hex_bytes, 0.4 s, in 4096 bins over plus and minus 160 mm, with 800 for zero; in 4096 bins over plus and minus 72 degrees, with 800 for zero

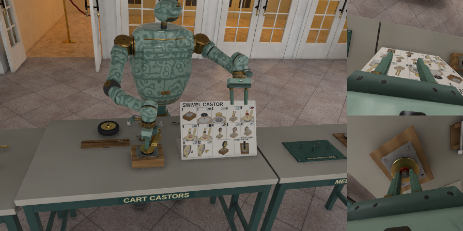R -83 808 1074, -2 100 2, 11 -2 99, 21. L 364 601 1190, 5 87 -50, -99 0 -11, 60. Base. Camera 902, 3 50 86, 100 -6 0

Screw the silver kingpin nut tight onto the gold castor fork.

8058167F880380C292CC980080080080080080073D800800800
